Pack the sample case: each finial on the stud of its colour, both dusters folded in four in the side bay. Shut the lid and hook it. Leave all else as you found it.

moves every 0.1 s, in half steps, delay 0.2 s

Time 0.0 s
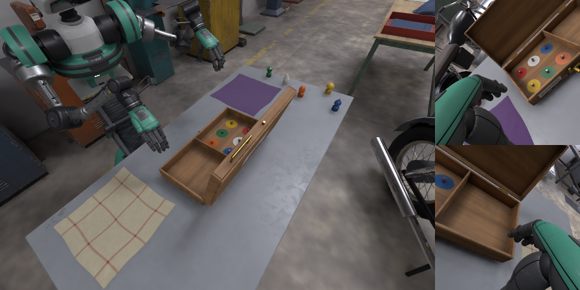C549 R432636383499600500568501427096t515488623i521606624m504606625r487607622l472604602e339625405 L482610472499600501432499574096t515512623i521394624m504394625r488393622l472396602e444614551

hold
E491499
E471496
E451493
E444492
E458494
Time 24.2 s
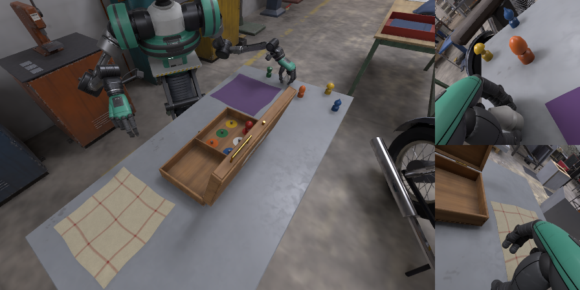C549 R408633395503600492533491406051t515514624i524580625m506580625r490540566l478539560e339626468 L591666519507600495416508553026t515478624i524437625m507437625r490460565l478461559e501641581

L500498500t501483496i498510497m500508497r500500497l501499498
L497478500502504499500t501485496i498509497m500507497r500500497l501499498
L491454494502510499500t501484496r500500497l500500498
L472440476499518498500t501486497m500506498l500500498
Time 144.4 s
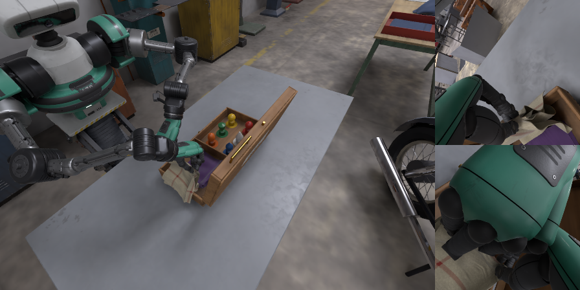C549 R471636348519597486560500580000t518535625i523550626m507550625r489543556l478542551e369606334 L452635360519597486560500580000t515465625i523451625m508450626r490457556l478458551e460592467

R525544534 L525546534
R522544533 L524542532
R522542533 L524542532502500499500
R521540532 L524540532
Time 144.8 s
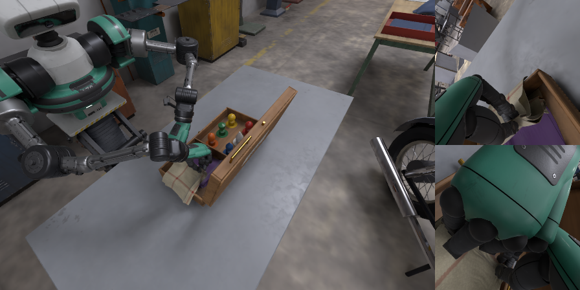C549 R477646355518597486560500580000t518535625i523550626m507550625r489543556l478542551e373609338 L458645367519597486560500580000t515465625i523451625m508450626r490457556l478458551e460595474

R521538532 L524540532
R523538530 L524536532
R523536530 L524536532
R523536530 L521536532
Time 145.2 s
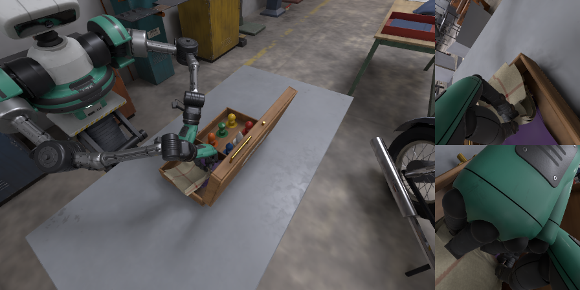C549 R481654361518597486560500580000t518535625i523550626m507550625r489543556l478542551e377611344 L463654374519597486560499580000t515465625i523451625m508450626r490457556l478458551e459598480

R520534530499500498500e520494530 L520536530
R512522519e515494516 L513522518
R505508506 L506508508
hold
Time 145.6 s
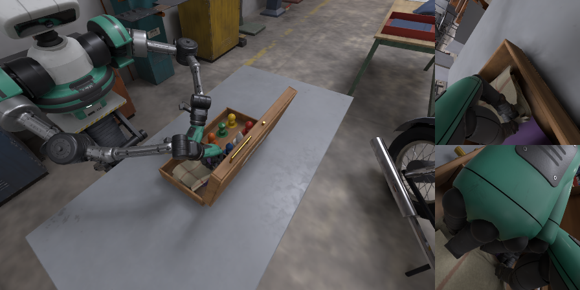C549 R486662368519597486560500580001t517535625i523551626m507551625r489543556l478542551e381610352 L467661380519597486560499580000t515465625i523451625m508450626r490457556l478458551e457600485

hold
R500500500
hold
hold
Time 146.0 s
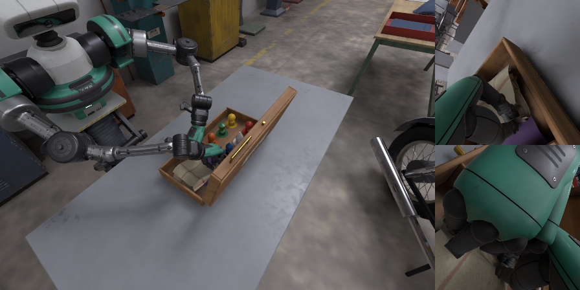C549 R486662368519597486560500580001t517535625i523551626m507551625r489543556l478542551e382610352 L467661380519597486560499580000t515465625i523451625m508450626r490457556l478458551e457601485

hold
R500500500
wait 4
Rt499516494i498490496m499494496r500500501l500500501 Lt502482493i498506497m497508495r500500501l500500501
Rt498507498i500500499m499503499r500498504l501498504 Lt501492497i501494501m499498498r500502504
Rt498497500i501511501m499511500r501497508l501498506 Lt501503499i500489500m499488499r500503508l501502504
Rt498494500i500513500m500512500r500499505l501498506 Lt500507500i500487500m499486500r500502505l501502507
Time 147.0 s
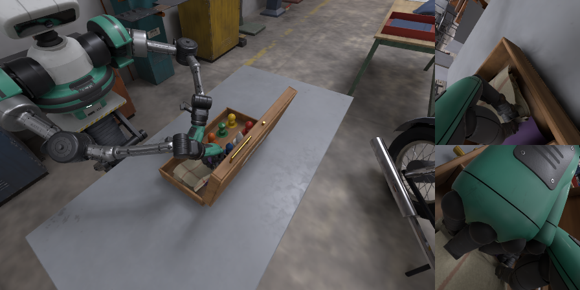C549 R486661368519597486560500580001t517535624i523551626m507551625r489543556l478542551e382610352 L467661381519597486560499580000t515465625i523451625m508450626r490457556l478458551e457601485

Rt498492500i500514500m500511500r500500502 Lt500509501i500488499m499488500
Rt498493500i500506499m500505500r500500502l500499502 Lt500505501m499495500r500500502
Rt499495500i500501499r500499503l500500502 Lt500501500i500498500m500499500l500500502
Rm500501501 Lr500500502
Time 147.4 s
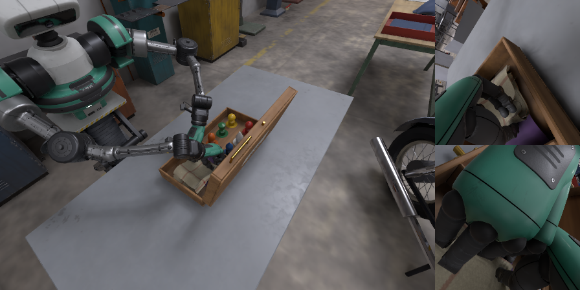C549 R486662368519597486560500580017t516531624i524564626m506563625r490541563l479539558e382610352 L467662381519597486560499580017t515470624i523437625m506436625r490460562l479461557e457601485

R500484500t500500501i500499500r500500502 L500484500r500500502
R500462497t500502500e501478482 L500458500
R500446497502508496500e490480467 L497438512494500492500
R499444498504520489500t500501500i500501500 L490430533487500482500t500501500m500499500
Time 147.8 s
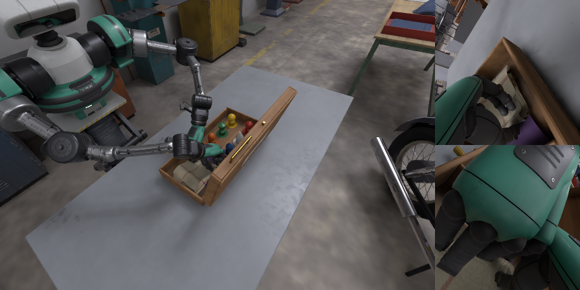C549 R486661368519597486560500580023t515527624i524565625m506565625r490540566l478539560e382610352 L467661381519597487560499580020t515470624i523435625m506435625r490460565l479461559e457600485

R497442500508530484500t500498500i500503500m500502500 L481448564482500476500t500503500i500497500m500497500
R499438498510532483500 L477472592481500474500t500503500
R500436497510532483500 L475498609481500474500
R504436495508532484500 L474510612481502474500
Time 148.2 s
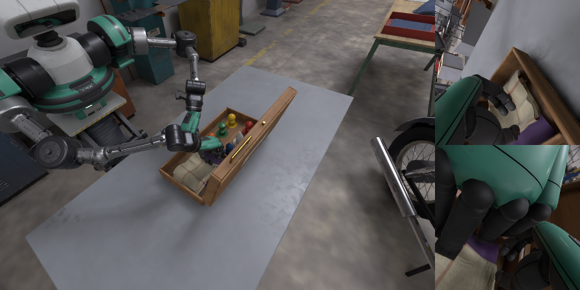C549 R486649367523596486569494572022t515528624i524566625m506565626r490540566l478539560e378608344 L466648387529593479560499580022t515471624i523435625m506434625r490460566l479461559e455595497

R506436491508532484500 L473518608481502474500
R508436487508532484500 L475522604481500474500
R508440484508532484500 L479522591482500476500
R508444484509530486500e496494491 L482520576483502478500
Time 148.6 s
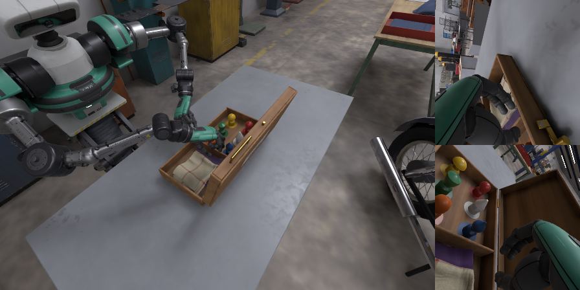C549 R487636366531594485582481553026t514527624i524567625m506567626r490540566l478539560e373608338 L461649409546582466560499580026t515474624i523432625m506432625r490460566l479461559e441586523

R510448483509528486500e498494494 L488514557486500481500e451468534
R513446480508530484500e502494499 L497508530493498488500
R516444478508532484500
R516444475508532484500
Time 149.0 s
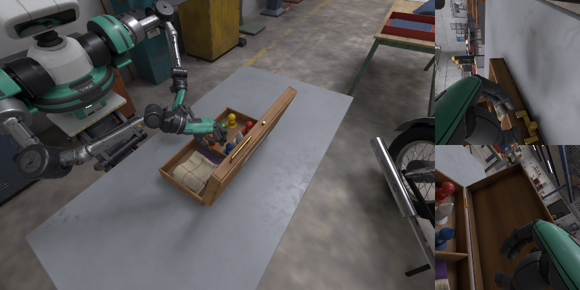C549 R489624363538591483589469533026t514527624i524567625m506567626r490540566l478539560e372607337 L457652425558569456560500580026t515474624i523432625m506432625r490460566l479461559e427576534

R517446472508532484500 L500500500
R518446471507532482500
R520448470505532484500
R520450470506532485500
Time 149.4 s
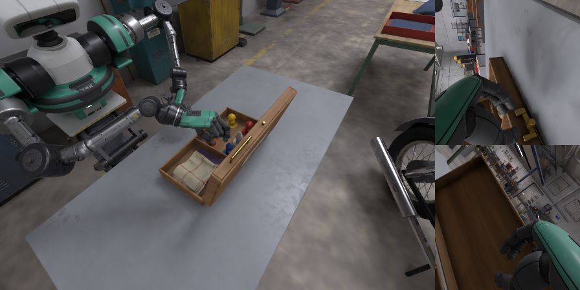C549 R493613357544587479590457509026t515527624i524567625m506567626r490540566l478539560e374607338 L458652425560567456560499580026t515474624i523432625m506432625r490460566l479461559e426575535

R522452466508534484500
R522456466507534482500
R520460467507532482500 L500500500
R520462470507532482500
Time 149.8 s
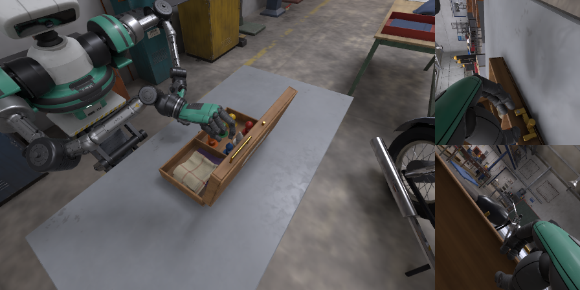C549 R497602350548583473584447486026t515527624i524567625m506567626r490540566l478539560e378605342 L458652426560567456560499580026t515474624i523432625m506432625r490460566l479461559e426575535

R518466474508532484500e524476522
R518472477508532484500e523468518
R513478480505528486500e518468514
R507488490501516492500e510480510
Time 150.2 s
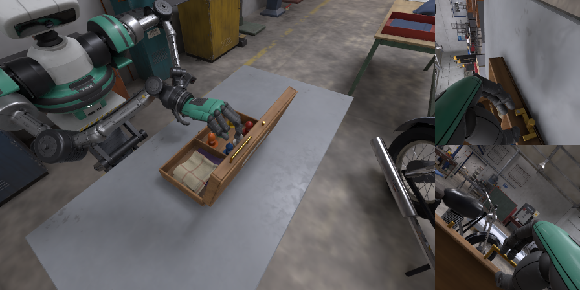C549 R502594344551579466571439464026t515527624i524567625m506567626r490540566l478539560e383601347 L458653426560567456560499580026t515474624i523432625m506432625r490460566l479461559e426575535

hold
hold
hold
hold
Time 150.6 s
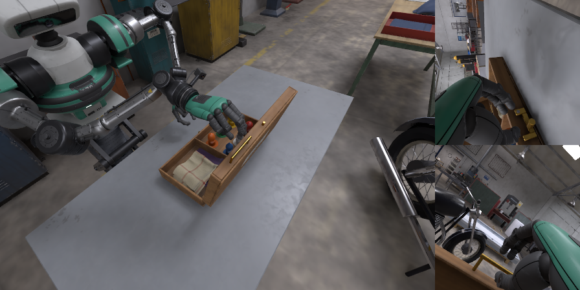C549 R504591341551577461561436454026t515527624i524567625m506567626r490540566l478539560e385597349 L458652426560567456560499580026t515474624i523432625m506432625r490460566l479461559e426575535

hold
Lt500503500i500496501m500502499
Lt500513502i498485503m499514489
Lt500525502i495476502m499522472
Lt501529500i495470498m500521461
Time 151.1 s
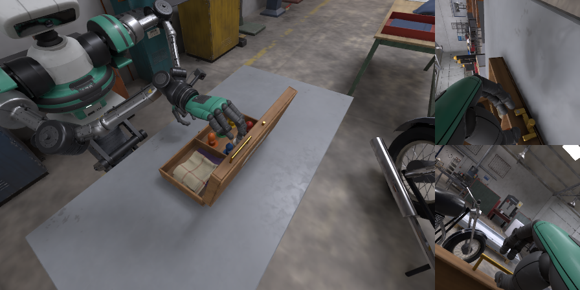C549 R504591341551577461562436454026t515527624i524567625m506567626r490540566l478539560e385597349 L458653426560567456560499580028t515475624i523430626m506434624r490460566l479461559e426575535

Lt500526497i494477496m501507465
Lm501501481
Lt500507498m500501492
Lm500501496
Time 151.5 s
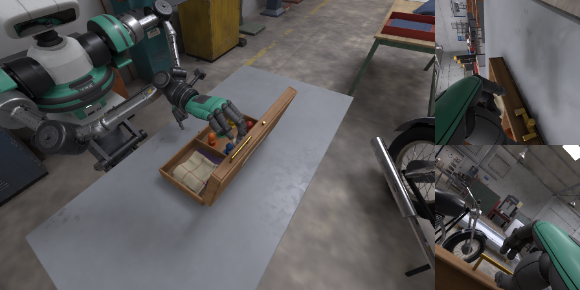C549 R504591341551577461562436454026t515527624i524567625m506567626r490540566l478539560e385597349 L458653426560567456560499580066t515508624i517397625m506456581r490460566l479461559e426575535

R499500498 Lt500499500i499502500
R504512485e497494490 Lt500493501i499507501
R508528467e494490482 Lt500488501i500512500m500500499
R512534463 Lt500485501
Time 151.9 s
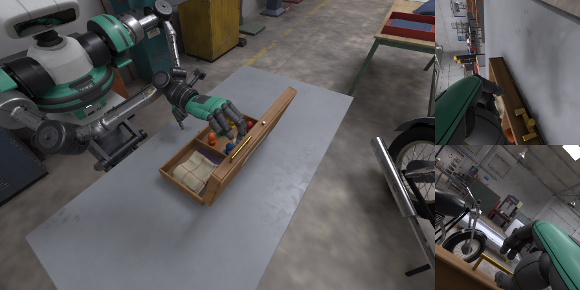C549 R504591341551577461562436454026t515527624i524567625m506567626r490540566l478539560e385597349 L458653426560567456560499580067t515511623i515400625m506457575r490460566l479461559e426575535

R515530476t500502500i500499500m500498500 Lt500488500i500505498
R514522489t500505500i500495500m500494500 Lt500488500i500506500
R511516494t500504500e504494505 Lt500488500i500511500
R508514494t500503500i500495500m500494499e503490500 Lt500489500i500513500
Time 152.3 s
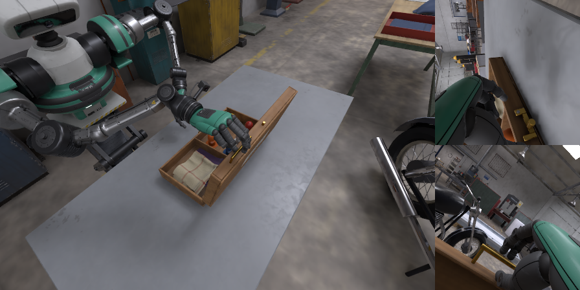C549 R506597335551577461562436454022t515530624i524567625m506566626r490540566l478539560e384596347 L458652425560567456560499580046t515494624i515411625m506457574r490460566l479461559e426575535

R505512494t500501501i500495500m500494500e503490498 Lt500490500i500511500
R504510495t500501501i500495500m500495500e502494499 Lt500491500i500512500
Rt500500501i500495500m500495500 Lt500492500i500505500
Rt500501501i500495500m500494500 Lt500498500i500505500
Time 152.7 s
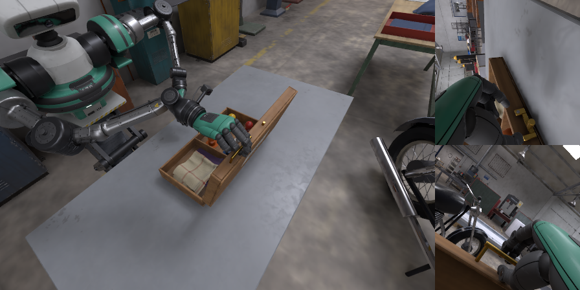C549 R508600334551577461561436454006t515538623i524560625m506558625r490540566l478539560e385594348 L458653426560567456560499580025t515481625i515425625m506457574r490460566l479461559e426575535

Rt500501501i500495500m500495500 Lt500497500i500503500
R500500500t500502501i500495500 Lt500497499i500506499
Rt500503501i500495500 Lt500499500i500501500
Rt500505498i499496498m500497498r500500499 Lt500497499i500503499
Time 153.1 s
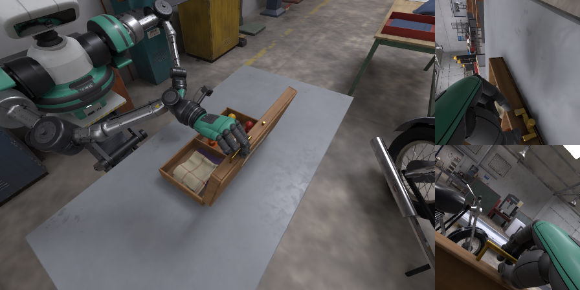C549 R508600334551577461562436454000t515540624i524554626m506552626r490540566l478539560e385594348 L458653426560567456560499580016t515476625i515432626m506457574r490460566l479461559e426575535

Rt501513494i497492496m499493496r500500497l501500497 Lt501492498i501508498m500500497r500500498l500500498
Rt502520490i496489495m499489494 Lt500499500i499500500m500499500r500500501l500501500
Rt502518491r500500497 Lt500502501i499497501m500500501r500500501
Rt502517492i498490496m499490495r500500497l501500498 Ll500500501
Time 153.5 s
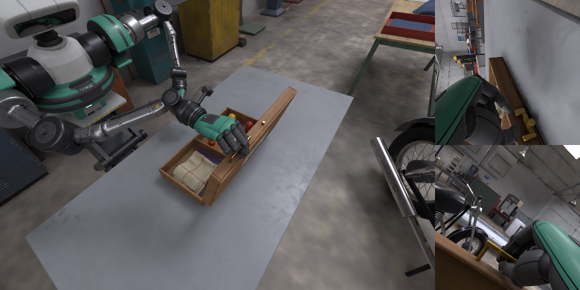C549 R508600333551577461562436454000t515544623i523552625m506550625r490540564l479539558e385594348 L458653426560567456560499580007t516470623i516438624m506457573r490460565l479461558e426575535

Rr500500497l501500498
Rr500500497l500500498
R489496508501500502500t501511496i498493497m500494497r500500497l500500498
R476492518t500502499i499497499m501498499l500500498
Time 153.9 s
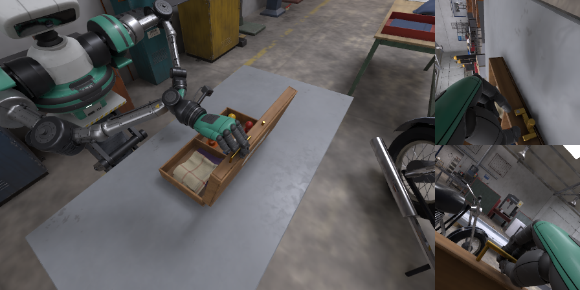C549 R508600333551577461562436454000t516545622i524552625m505548624r490540561l479539555e385594348 L458653426560567456560499580013t515473624i515433625m506457574r490460566l478461559e426575535

R460488530501500502500t499498501i500499500m501501501r500501497l500501498
R447488540501500502500t499498500r500501499
R433490550m499500500r499502500l500501500
R422494559502500503500t499502499i499497499m499498499r499501502l500500502e470522467
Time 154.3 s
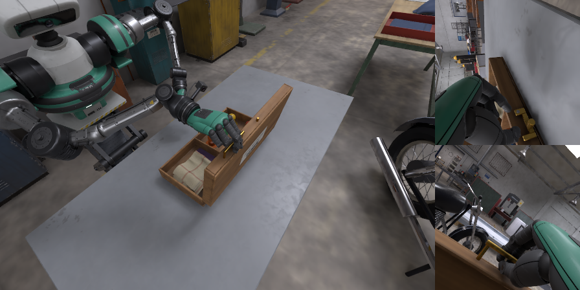C549 R502598338550578462562437454000t516543623i524553626m506549625r490540558l479540553e383596345 L458653426560567456560499580013t515473624i515433625m506457574r490460566l478461559e426575535

R417504563504500505500t500509496i498493497m499494496e471522472
R415514564504500505500t501517492i497489495m499490494r500501500l501500500e472526479
R415526564504500505500t502517493i497489495r500501498l500501498e475530486
R417534563e476532491
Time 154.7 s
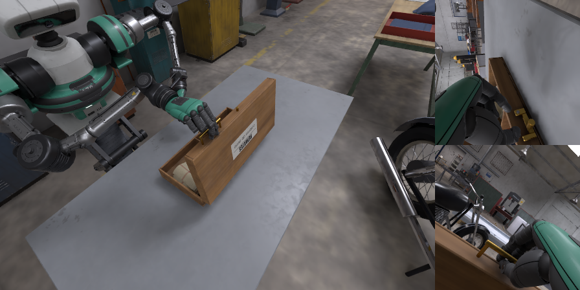C549 R486598350550579463563438453000t516546622i524552625m505549624r490542559l478540554e377601338 L458653426560567456560499580013t515473624i515433625m506457574r490460566l478461559e426576535

R422544559504502505500t502514494m502494497r500501498l500501498e479534496
R425552557504502505500e480536500
R428564554503500508500e480538503
R431572552503500508500r500500499e478540504
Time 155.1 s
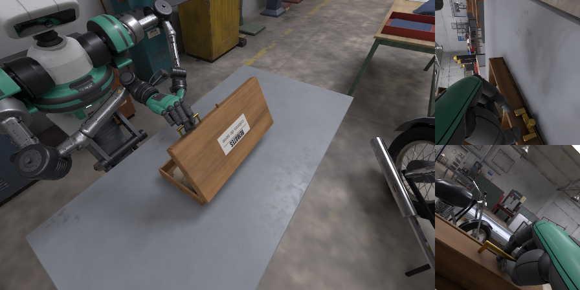C549 R469604363549580464564440452000t516548622i524553625m504544622r490543557l478542552e371607336 L457652426560567456560499580013t515473624i515433625m506457574r490460566l478461559e426575535

R438580547e476540508
R444584542504502505500e474540509
R450588537505500506500e474540509
R454592535e473540510
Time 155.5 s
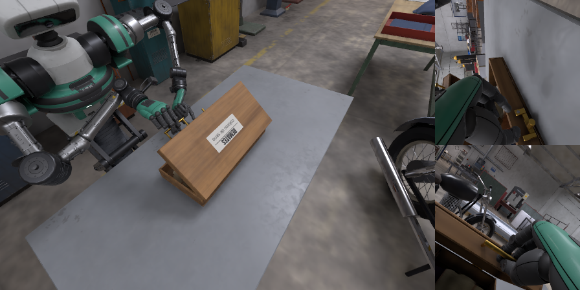C549 R454619374546582466565442451000t516548622i524552625m504544622r490543556l478542551e367616337 L457652426560567456560499580013t515473624i515433625m506457574r490460566l478461559e426576535

R462590529501500504500e474538512
R468582524502500503500e477530512
R476570518502500503500e482524509
R484554512502500503500
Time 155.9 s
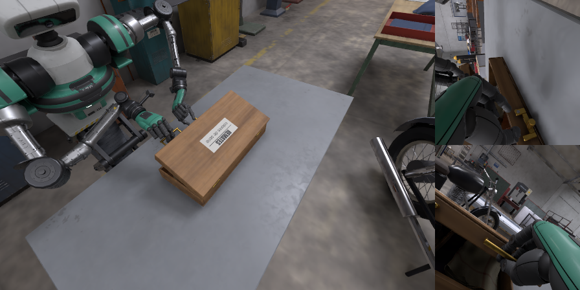C549 R445637381544584467567445450000t516548622i524552625m504544622r490543556l478542551e361624338 L458652426560567456560499580013t515473624i515433625m506457574r490460566l478461559e426575535

R490540507
R492530506
R494522505
R495516504
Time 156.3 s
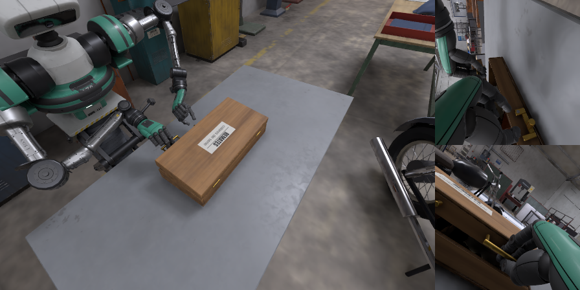C549 R442649383543585468568447449000t516548622i524553625m504544622r490543556l478542551e357628340 L458653426560567456560499580013t515473624i515433625m506457574r490460566l478461559e426575535

R497510502
R497508502501500502500
R497506502
R497504502
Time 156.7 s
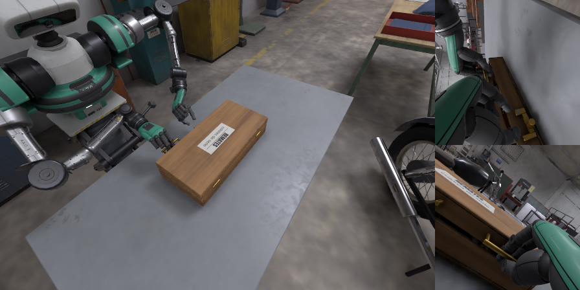C549 R442652383542585468568447449000t516548622i524553625m504544622r490543556l478542551e356629341 L458653426560567456560499580013t515473624i515433625m506457574r490460566l478461559e426575535

R497502502
R497504502
R497504502
R497504502
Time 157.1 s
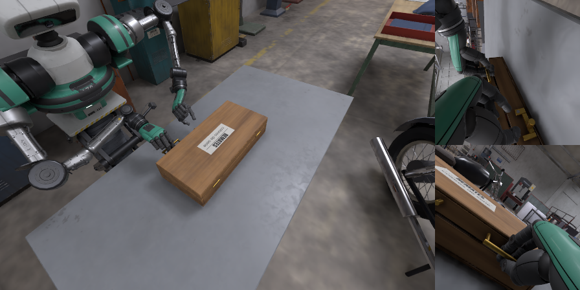C549 R442654383542585469568448449000t516548622i524553625m504544622r490543556l478542551e356630341 L458653426560567456560499580013t515473624i515433625m506457574r490460566l478461559e426575535

R498506501
R498508501
R498508501
R498510501
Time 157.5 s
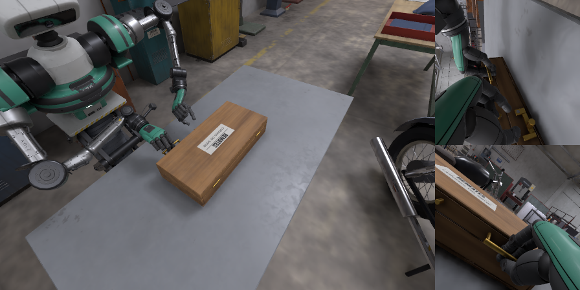C549 R442655383542585468568447449000t516549621i524553625m504544622r490543556l478542551e355630341 L458653426560567456560499580013t515473624i515433625m506457574r490460566l478461559e426575535

hold
hold
hold
R497500502t501511495i497489496m501496498 L514524485
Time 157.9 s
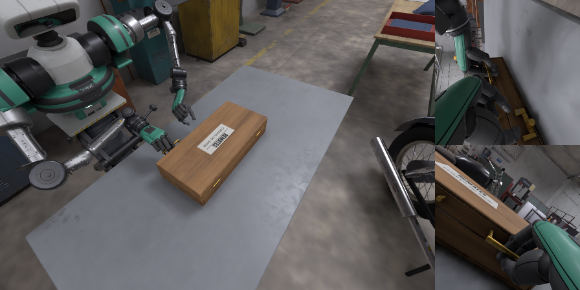C549 R442656383542585469568448449000t516549621i524553625m504544622r490543556l478542551e355631341 L458653426560567456560499580013t515473624i515433625m506457574r490460566l478461559e426575535

R497496502t501502499i498496498m501502500r500499502l500499501e505494496 L527550470
R498492504t499489502i500505500m501512502r500498507l500499504 L532562466
R495488504t498483503i499508500m501513502r500498506l501498505 L530556473500500500500
R495484504t498483503i501508500m501513503 L521540482
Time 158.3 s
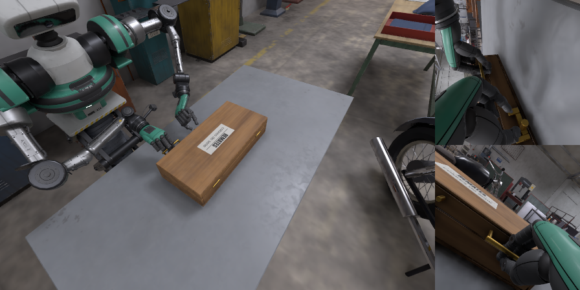C549 R441656383542585468568448449000t517548621i524555626m505546623r490542557l478541552e355630341 L461659422559568456560499580013t515473624i515433625m506457574r490460566l478461559e431580532

R496484501i500504500m501510502r500500502l500500502 L514526489t500496500i500503500
Rr500500502l500500502 L511514494t500494500i500505500
R500496500r500500502 L508508497
Rr500500502l500500502 Lt500495500i500505500
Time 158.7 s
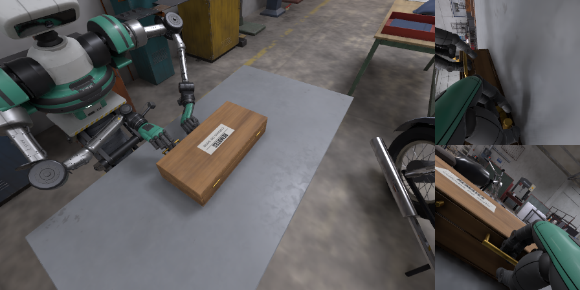C549 R441653384542585469568448449015t515532624i524563626m506561625r490540563l478540557e356630341 L466667418559567456560499580011t515472624i515435625m506457574r490460566l478461559e437586526

Rr500500502 Lt500495500i500505500
Lt500499500i501506500
Rm500502501l501499501 Li501507500
Rm500503501 Lt500500499i501508499
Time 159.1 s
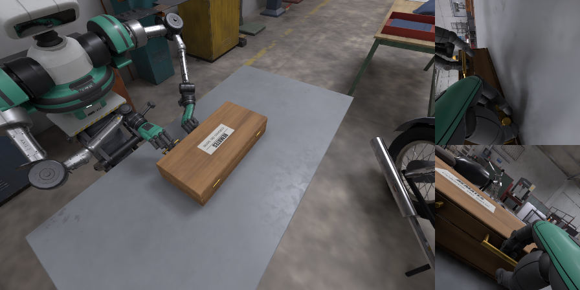C549 R440653384542585468568448449016t515531624i524562626m506561625r490540566l478540559e356630341 L466667418560567456560499580005t515467625i515438626m506457574r490460566l478461559e438587526

Li501509499
Lt500493498i501509497
Lt501484496i503515494m500500497r500500497l501500498
Rm500503500 Lt502478492i504521490
